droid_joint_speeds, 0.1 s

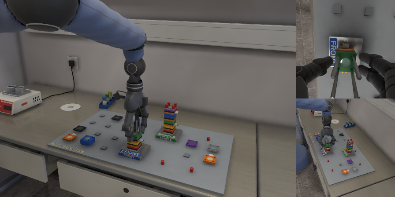R joints 121 72 -133 109 -74 4 100, 628 -582 99, 1 0 -100, 91 41 1, 54, tips 0 -39 177, 15 38 178, -15 38 178. Torso joints 672. Base. Camera 77 -1228 552, 65 68 -34, 73 -68 2

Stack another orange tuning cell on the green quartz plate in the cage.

[0.09, 0.03, 0.06, -0.14, -0.15, 0.09, -0.17, 0.64, 0.000, 0.000, 0.000, 0.000, 0.000, 0.000, 0.000, 0.000, 0.000, 0.000, 0.000, 0.000, 0.00]
